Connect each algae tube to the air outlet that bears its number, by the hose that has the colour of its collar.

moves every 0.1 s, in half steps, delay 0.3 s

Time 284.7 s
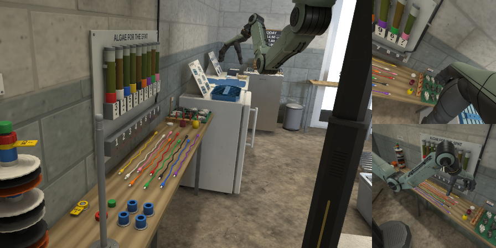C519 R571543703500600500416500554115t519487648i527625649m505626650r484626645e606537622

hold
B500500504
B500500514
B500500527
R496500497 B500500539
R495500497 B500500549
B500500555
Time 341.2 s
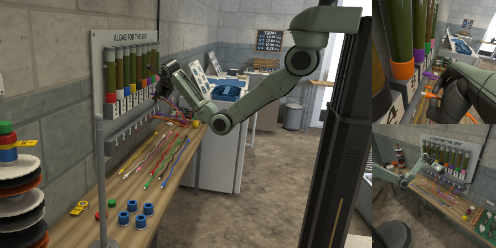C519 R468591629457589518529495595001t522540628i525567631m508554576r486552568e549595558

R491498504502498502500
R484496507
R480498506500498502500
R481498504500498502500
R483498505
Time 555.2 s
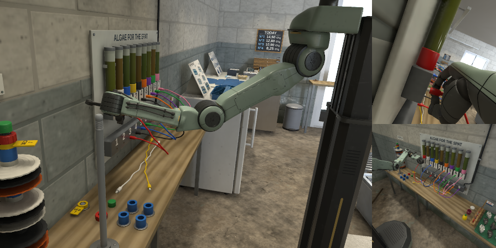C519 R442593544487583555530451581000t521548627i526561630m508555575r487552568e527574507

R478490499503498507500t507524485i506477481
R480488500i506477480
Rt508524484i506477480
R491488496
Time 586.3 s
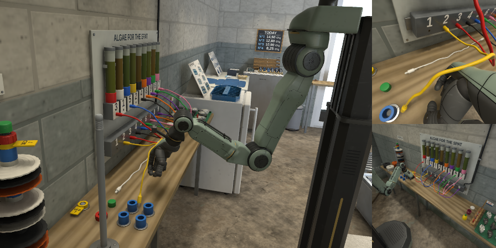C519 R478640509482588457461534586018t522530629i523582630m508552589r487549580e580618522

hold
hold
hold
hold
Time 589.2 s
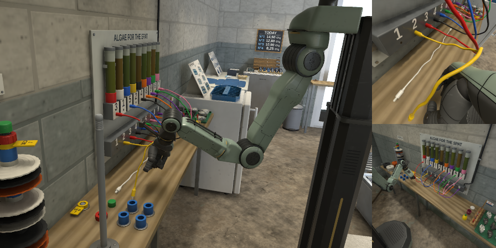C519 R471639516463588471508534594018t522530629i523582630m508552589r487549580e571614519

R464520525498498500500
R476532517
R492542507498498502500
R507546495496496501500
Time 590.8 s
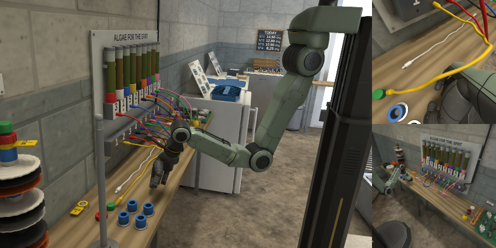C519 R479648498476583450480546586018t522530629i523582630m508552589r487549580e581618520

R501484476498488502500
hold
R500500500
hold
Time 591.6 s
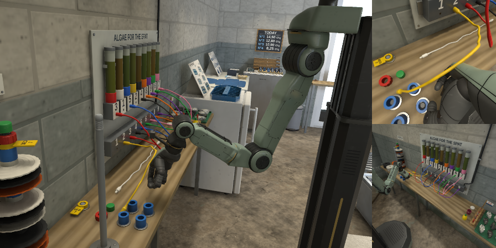C519 R480642488483582445466547581018t522530629i523582630m508552589r487549580e579617518

R535506507504494501500
R541508509504492503500
R541508509504490503500
R541506511504488503500
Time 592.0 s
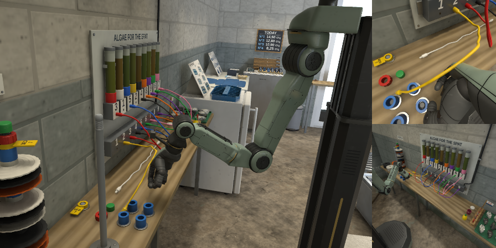C519 R481642488483582446466547581018t522530629i523582630m508552589r487549580e580618518

R541502511505488503500
R544498515509484508500
R547496518510480510500
R549494518510480510500
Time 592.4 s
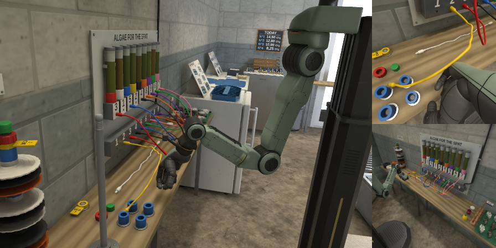C519 R492644491485584447457543580018t522530629i523582630m508552589r487549580e592621522

R547492518510482510500
R543494517510482510500
R538496514511482508500
R523496509
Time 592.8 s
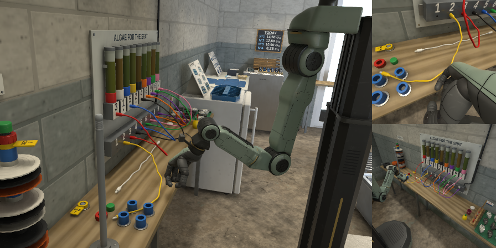C519 R501643494486586451445535576018t522530629i523582630m508552589r487549580e602623525

hold
R500502500500500500500
R498502500
hold
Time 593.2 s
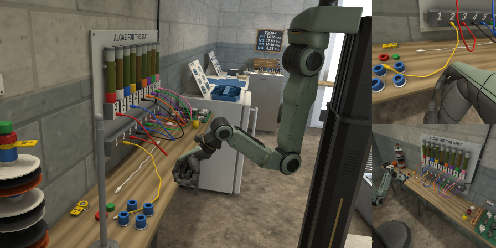C519 R509641497486588455435526571018t522530629i523582630m508552589r487549580e612623528

R496500499500498500500
R474508497503494505500
R451518492508488512500
R433524488509484516500
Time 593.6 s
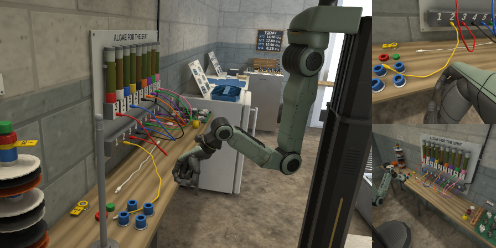C519 R508642498486588455435526571018t522530629i523582630m508552589r487549580e612623528

R425524486510482519500
R423524488510480519500
R425524488510482519500
R435522490509484516500
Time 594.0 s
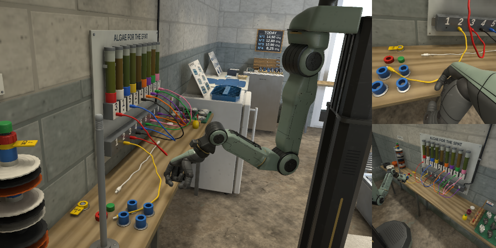C519 R499645496484589458427518566018t522530629i523582630m508552589r487549580e609623527

R449516491507488514500
R472508496
R492500498501498504500
hold
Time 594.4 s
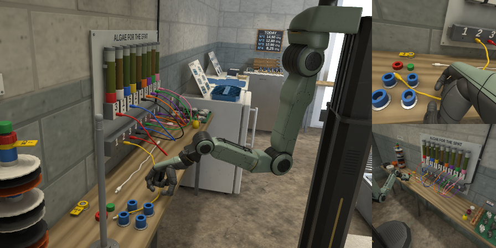C519 R483651494479590462417504556018t522530629i523582630m508552589r487549580e602623525

hold
R493516494t500501500i500498500
R488534491t500505500i501495500
R488540491
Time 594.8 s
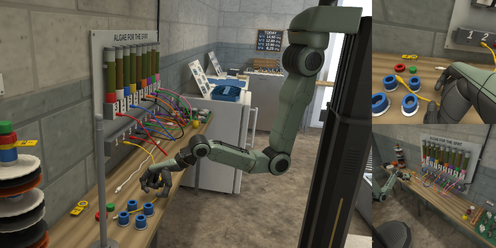C519 R479652493477590463416500554018t522530629i523582630m508552589r487549580e600623525

R491536492i501495500
R497528495t500502500i500495500
R500518500i500495500
R500510500t500502500i501495500
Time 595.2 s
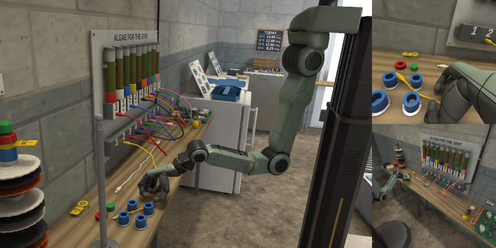C519 R477657492477590463416500554012t522534629i524578630m508552589r487549580e599622524

R500506500t500503500i501495500
Rt499504500i500495500
Ri500495500
Rt499503500i500495500
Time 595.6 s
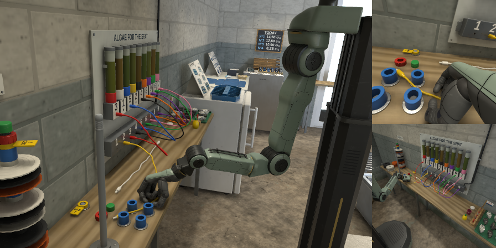C519 R477661491476590463416500554007t523536628i524572631m508552589r487549580e599622524

Rt499504501i500495500
Ri501495500
Rt500504500i501495499
Rt500504500
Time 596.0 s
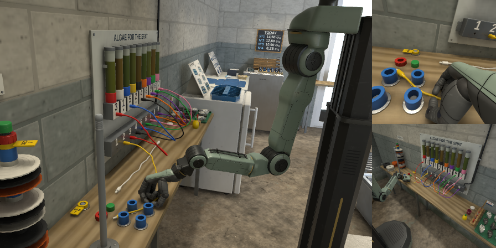C519 R477661491476590463416500554000t523540628i525566631m508552589r487549580e599622524

Rt499504500
Rt499501500i500499499
Rt500504498i501496497m500500499r500500499
Rt500505497i501494496m500500498r500500498
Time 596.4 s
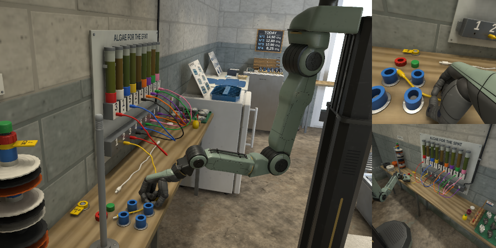C519 R477661491476590463416500554000t523543628i525562631m508552589r487549580e599622524

R500502502t500503499i500499498
R500498502t499497500i498508499m500500501r500500501
R503496505t499493501i498514500
R506494509i498513501
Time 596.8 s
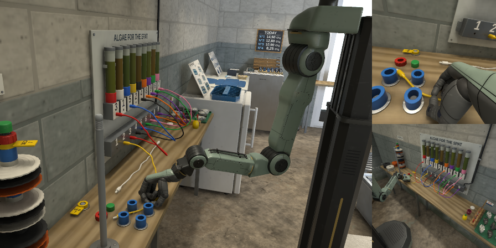C519 R477661491476590463416500554000t523543628i526562631m508552588r487549579e599622524

R510494519496498497500
R515496526495496495500t500498500
R517500526497498495500
R515504524
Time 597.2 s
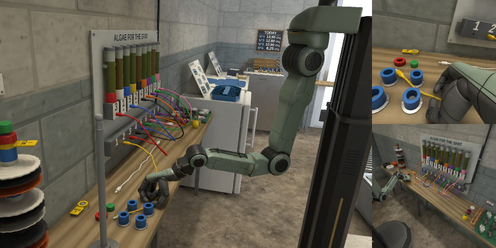C519 R477661492476590463416500554007t522537629i524575631m508552589r487549579e600623524

R509504514
hold
hold
hold
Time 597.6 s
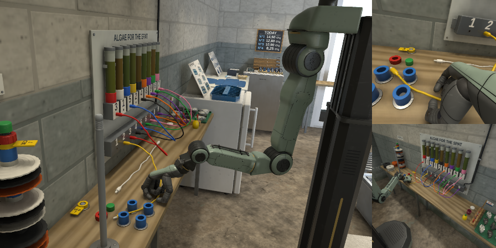C519 R481661497480590461415504552010t522536629i523577631m508552589r487549580e603623526

R500502500t500502500i500498500
R500504500t500505500i501495500
R500504500i501495500
R500504500i500495500
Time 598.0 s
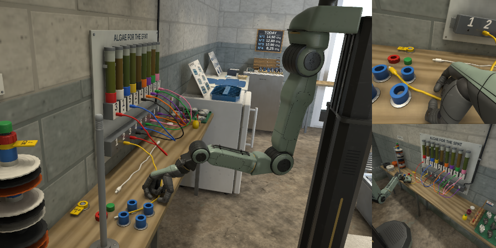C519 R481661498480590461415504552010t522536629i523577631m508552589r487549580e604623526

Ri500495500
Rt500501500i500495500
Rt500503500i501495500
Rt500504500i501495500
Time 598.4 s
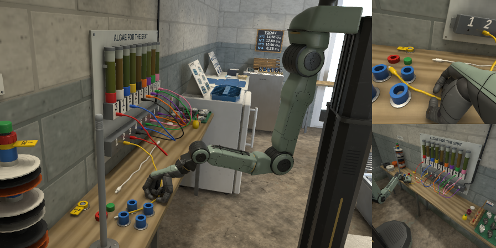C519 R481661498479590461415503552002t522540629i524571631m508552589r487549580e604623526

Rt500504500i501495500
Rt500504500i501495499
Ri500495499
Rt500501499i500498499
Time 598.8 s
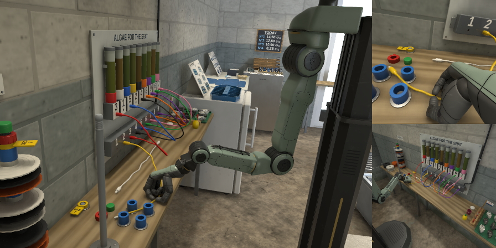C519 R481661498480590461415504552000t523544628i525564631m508552589r487549580e604623526

R500504500t500506497i501494496m500500498r500500498
R507506514500494500500t501510495i502490494m500500496r500500496
R513506527500490500500t501511495i502489494
R517506534500488500500m500500496r500500497
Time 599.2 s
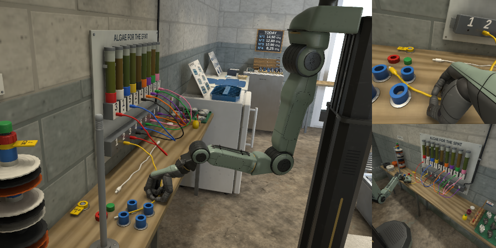C519 R481661498480590461415504552000t522544629i525563631m508552589r487549580e604623526

R517506534500486500500m500500496r500500497
R517506536500486498500m500500496r500500497
R515506536500488498500m500500496r500500497
R513506537500490500500m500500496r500501497
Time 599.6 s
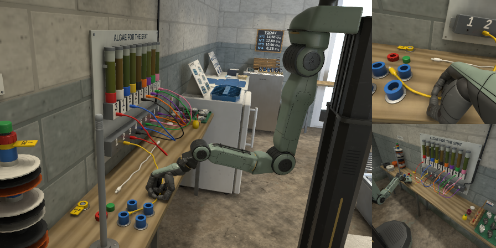C519 R483661502482590459412503547000t523544629i526563631m508552585r487549575e607623527

R513506537500490500500m500500496r500501497
R513506537502490500500m500501497r500501497
R511506537502492498500
R511506537500492498500m500501499r500501498
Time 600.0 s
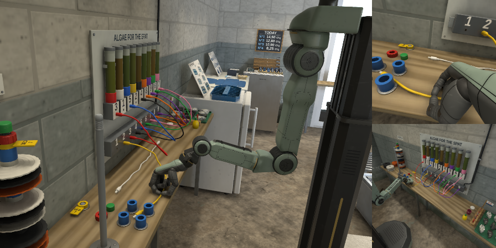C519 R486661510486589458408503539000t523544629i526563631m508552579r487549571e609623528

R510506539500492500500r499502499
R510506539500492500500
R511506537500494498500
R509506537500494498500
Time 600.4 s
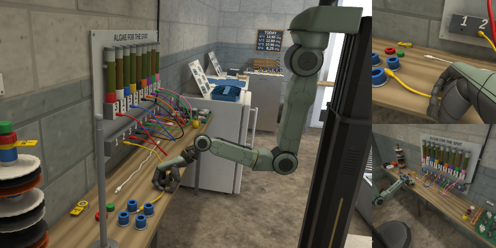C519 R489661517489590457405503532000t523544629i526563631m508554576r487550568e610623528

R509506535500492500500
R506506522
hold
R502506502
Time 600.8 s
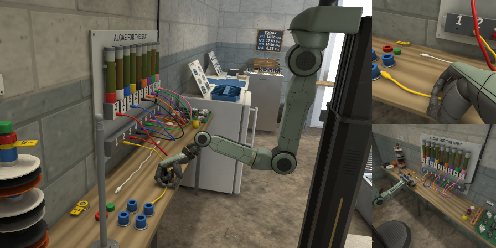C519 R491661526491590456404503526000t523544629i526563631m508554576r486552568e609623529

hold
hold
R500506508500514498500
R500506512500528498500
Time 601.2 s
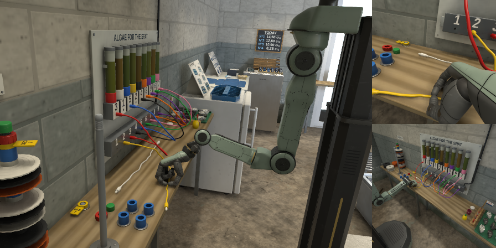C519 R491661528491590456403503525000t523544629i526562631m508554576r486552568e609623529

R500506512500532498500
R498506512498532498500
R497506514498534500500
R498506512500534500500
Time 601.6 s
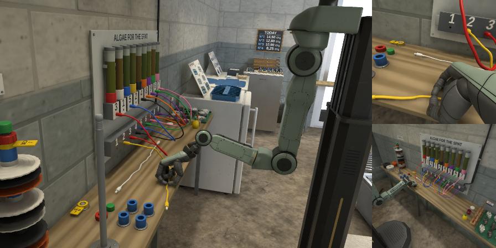C519 R491661529486590458407504538000t523544629i526562631m508554576r486552568e612623528

R498506512500534498500
R498506512500534498500
R496506511500534498500
R496506511500534498500
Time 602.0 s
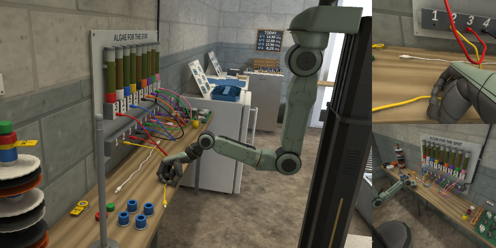C519 R490661532478589461418504557000t523544629i526562631m508554576r486552568e614623528

R497506514498532498500
R498506512498530500500
R496506507500520500500
hold
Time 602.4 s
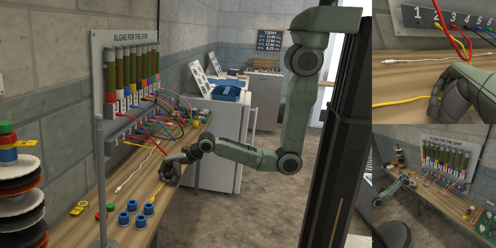C519 R489661535469590468437506577000t523544629i526562631m508554576r486552568e613623528

hold
hold
R503506495500510498500
R504506491500518498500
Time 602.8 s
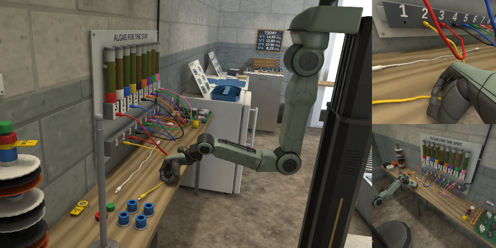C519 R488661536465589472446506584000t523544629i526562631m508554576r486552568e613623528

R505506487498522500500t501511495
R505506485498522500500
R505506485500522498500
R505506487500522498500
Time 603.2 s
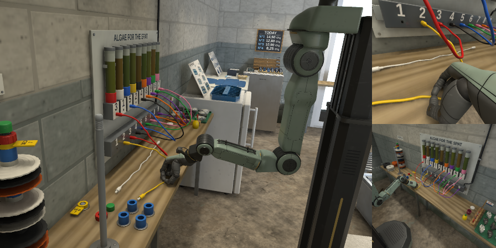C519 R488661535464590474452506588000t523544629i526562631m508554576r486552568e612623528

R503506486500522500500
R503506486500520500500
R502506490498514498500
hold
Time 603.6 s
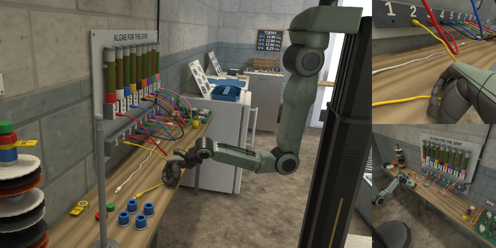C519 R489661533460590481467506594000t523544629i526562631m508554576r486552568e610623528

hold
R500506498500500500500
hold
hold
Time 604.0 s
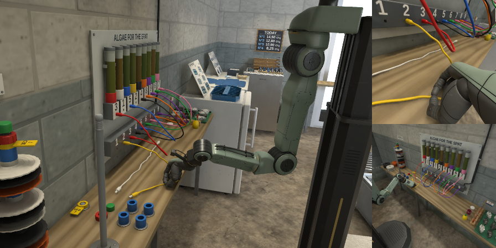C519 R489661531459590484477506597000t523544629i526562631m508554576r486552568e607623527

hold
R500504498
R500490498t501509496i501493495m500500501r501499501
R497476495500498500500t500499500i499505498m500499506r501498505
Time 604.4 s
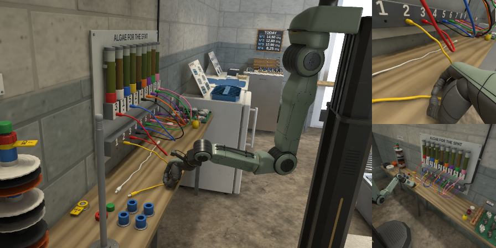C519 R489661531458590485477506597000t523544629i526562631m508554576r486552568e608623527

R484470487500492502500t500490500i498516499m500499510r501497508
R473476474499484504500t500486502i498518500m500501508r500499507
R457484460501474506500t500488502m500500506r500499507
R447488452501468506500t500495499m500499504
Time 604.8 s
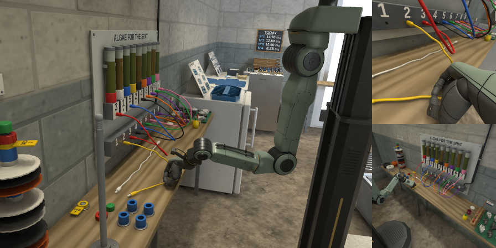C519 R489659531459590484476506597000t522544628i525564631m508553578r487551570e607623527

R442488447501466506500
R440490447501464506500t500500499
R440490447500464508500
R444490447498466508500
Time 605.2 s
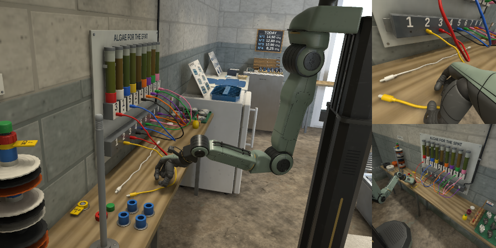C519 R479654521459588476456504590017t523531629i523582631m508552589r487549579e600623526

R452490455499472506500
R464492468499478506500
R481496482499488504500
R493498494
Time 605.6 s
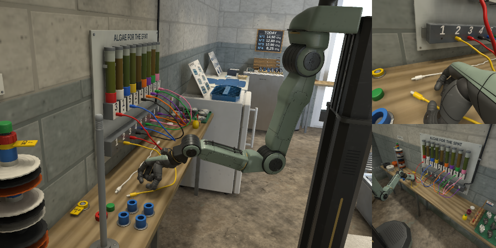C519 R468653510462587467436502577017t522531629i523582631m508552589r487549580e594622524

hold
hold
hold
hold
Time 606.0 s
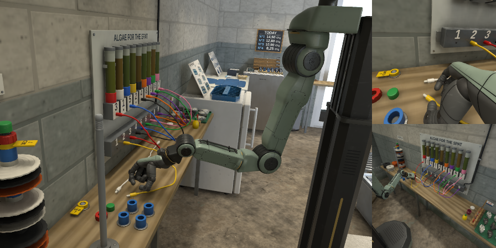C519 R462651505464586463429500570017t522531629i523582631m508552589r487549580e590621524

R496518501500514500500t500503500i500496500
R491534502500526500500t500505500i500495500
R490538500500526500500i501495500
R490534498500522500500i501495500
R494528499i501495500
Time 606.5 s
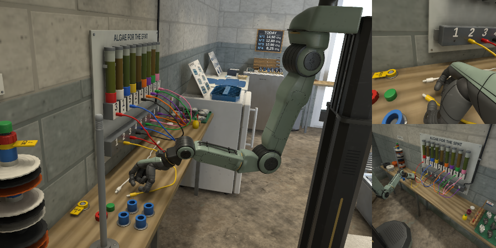C519 R462654506461586466434500575014t523532629i523580631m508552589r487549580e590621523

R500520502502504500500t499502500i500495500
R502510502t500503500i500495500
R502506500i500495500
Rt500503500i501495500
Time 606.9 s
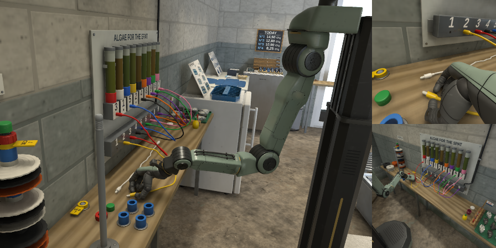C519 R460661506457586471444500583007t523536629i524573631m508552589r487549580e587620521

Rt499500499i500498499
Rt500505498i501494497m500500498r500500498
Rt500510496i502491495m500500496r500500496
Rt500511496i502490495
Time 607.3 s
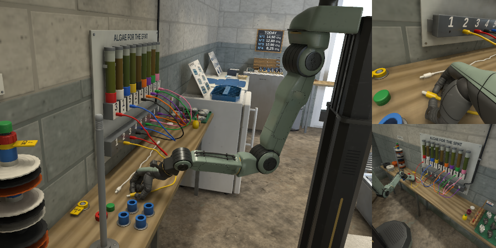C519 R460661506457586472445500583003t523538629i524568631m508552589r487549580e587620521

Rm500500496r500500496
Rm500500496r500500497
Rm500500496r500500497
Rm500500496r500501497
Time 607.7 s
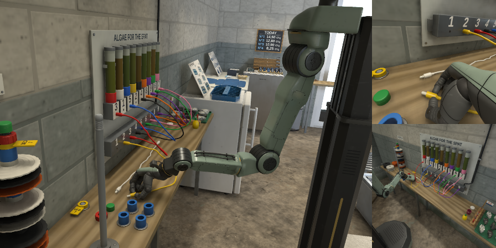C519 R460661506457586472445500583001t523539628i525567630m508552585r487549575e587620521

hold
R502502500m500500496r500501497
R504484501
R508462500m500501498r500501497
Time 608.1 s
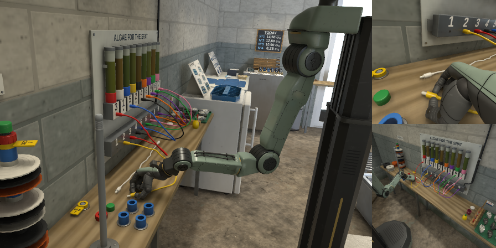C519 R460661506457586472445500583001t523539628i525567630m508552580r487549572e587620521

R515444497502502500500t501507498i501493497m500502499
R523438497504504501500t501506498i501494497m500502499r500501498
R534428495510508502500t501505499i501495498
R546416495514512503500t501506498i501494497
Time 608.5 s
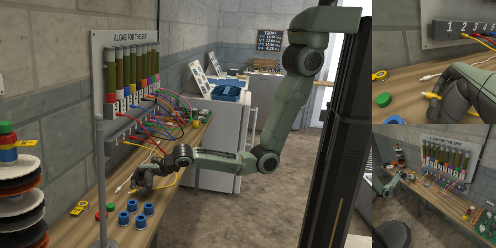C519 R461656506457586472445500583001t522540628i525567630m508553576r487551568e588620521

R552408495514512503500t501507497i501493496
R555406493514512503500t502508496i502492495
R555406493516514501500t502509496i502491495
R554406497516514501500t502510496i502490495
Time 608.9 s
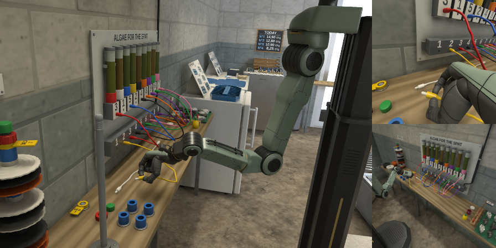C519 R471636505453587483452491587003t522539628i525567631m508554576r487551567e591621520

R550406504514516503500t501510496
R546404514513516505500
R537406528509516504500
R527410545505518505500
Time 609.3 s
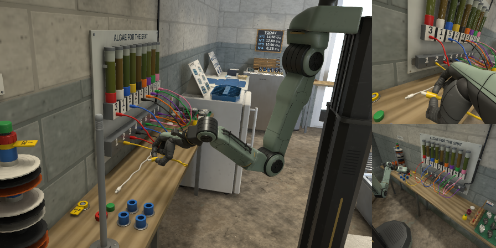C519 R483616506449586498462480590002t522540628i525567631m508554576r487551567e591620516

R516416562503520507500
R503426574498520508500
R490438586494518511500
R482450594492516511500
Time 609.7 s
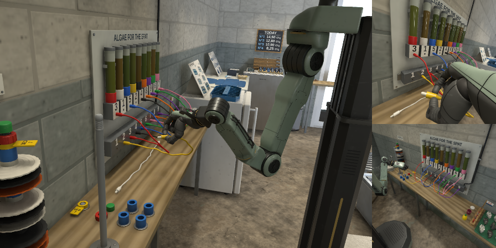C519 R489598513446584508473474593002t522540628i525567631m508554576r487551567e587619513

R475460599490516510500t502509497i501491495
R471466600490516510500t502510496
R469472600490516510500
R469476600488516508500
